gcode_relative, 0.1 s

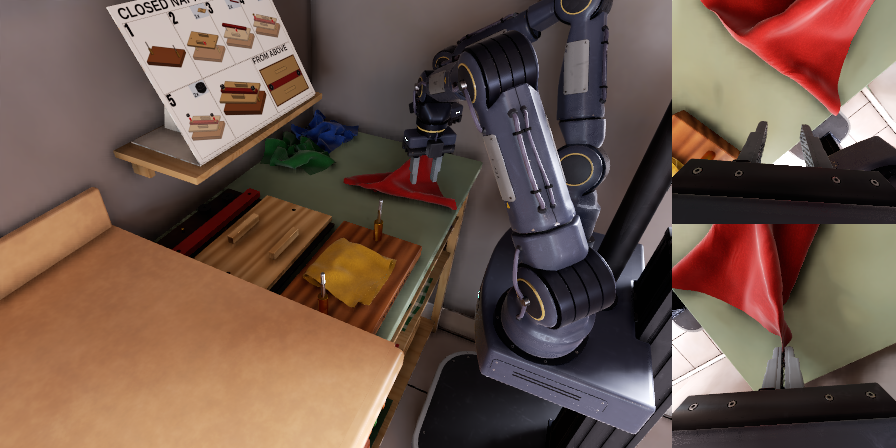R 418 -362 94, 1 1 -100, 90 -43 0, 2. L 381 -130 112, 0 0 -100, -78 -62 0, 41. Base. Camera 161 797 680, 35 -71 -61, -89 -45 1

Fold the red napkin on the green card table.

T1 G91 G1 X9.6 Y-5.4 Z2.9 A-1.1 B0.1 C-1.7 S0.0
